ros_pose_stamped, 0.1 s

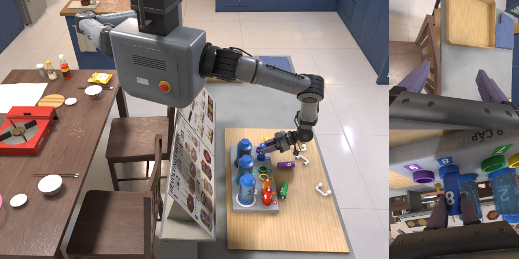R 236 -376 111, -33 81 -49, -93 -38 0, 28. L 609 327 329, 52 -22 -83, 19 -91 36, 94. Base. Camera -1018 -620 1304, 68 33 -65, 42 -91 -2
right_pose: {position: {x: 0.2358, y: -0.3760, z: 0.1106}, orientation: {x: -0.716, y: 0.482, z: 0.418, w: 0.283}}
right_gripper: {position: 0.0285}
left_pose: {position: {x: 0.6091, y: 0.3273, z: 0.3286}, orientation: {x: 0.945, y: 0.143, z: 0.253, w: 0.152}}
left_gripper: {position: 0.0940}
base: {forward: 0.0000, left: 0.0000, turn_left: 0.000}

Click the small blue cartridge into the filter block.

right_pose: {position: {x: 0.2357, y: -0.3770, z: 0.1057}, orientation: {x: -0.719, y: 0.484, z: 0.414, w: 0.279}}
right_gripper: {position: 0.0002}
left_pose: {position: {x: 0.6092, y: 0.3270, z: 0.3285}, orientation: {x: 0.945, y: 0.143, z: 0.253, w: 0.153}}
